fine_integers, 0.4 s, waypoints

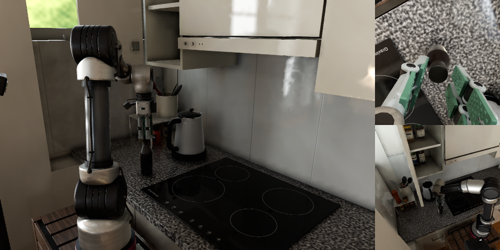R 588 196 184, 1 1 -100, 67 74 1, 38. Camera -35 -820 587, 61 73 -30, 77 -64 0
58761,19619,18423,11267,29252,188,3825

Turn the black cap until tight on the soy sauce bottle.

58783,19670,18691,11273,29257,169,2026
